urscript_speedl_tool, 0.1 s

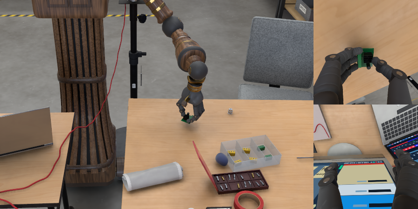R -781 850 1191, 0 100 0, 100 0 7, 126, tips 0 -75 145, 23 74 147, 0 74 147, -23 74 147. L 163 1031 1456, -10 99 6, -84 -12 53, 30, tips 0 22 144, 23 -16 144, 0 -25 147, -23 -24 146. Camera 1085, 1 56 83, 100 -3 0

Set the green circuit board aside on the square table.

speedl(in_tool([0.000, 0.000, 0.000, 0.00, 0.00, 0.00]), a=5) # right
rq_move(0) # right
set_thumb([0.000, 0.000, 0.000]) # right
set_index([0.000, 0.000, 0.000]) # right
set_middle([0.000, 0.000, 0.000]) # right
set_ring([0.000, 0.000, 0.000]) # right
speedl(in_tool([-0.128, -0.161, -0.020, -0.01, 0.07, -0.53]), a=5) # left
rq_move(224) # left
set_thumb([0.000, 0.000, 0.000]) # left
set_index([0.000, 0.000, 0.000]) # left
set_middle([0.000, 0.000, 0.000]) # left
set_ring([0.000, 0.000, 0.000]) # left
